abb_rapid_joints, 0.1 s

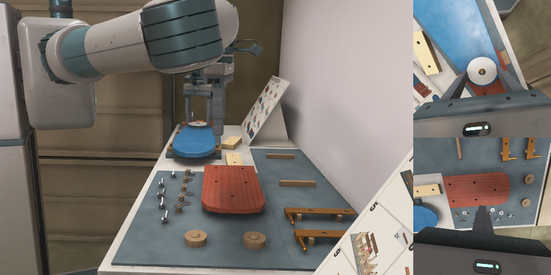R joints 104 71 -89 135 -77 96 -82, 410 -344 176, 0 1 -100, -55 -83 -1, 0. L joints 101 52 -108 109 93 -78 -75, 569 302 65, 0 0 -100, -75 66 0, 86. Torso joints 639. Base. Camera 110 -1104 360, 33 91 -24, 94 -33 2
T_ROB_R: MoveAbsJ [103.8,70.9,-88.8,135.0,-76.7,96.4,-81.5], vmax, fine, tool0;
T_ROB_R: g_MoveTo 0.0;
T_ROB_L: MoveAbsJ [100.6,52.1,-108.2,109.5,92.9,-78.5,-75.4], vmax, fine, tool0;
T_ROB_L: g_MoveTo 86.0;
Set_torso [638.9];
Set_base [0.0,0.0,0.0];

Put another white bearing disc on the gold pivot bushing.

T_ROB_L: MoveAbsJ [99.4,52.0,-108.5,109.5,91.7,-77.5,-75.2], vmax, fine, tool0;
T_ROB_L: g_MoveTo 76.0;
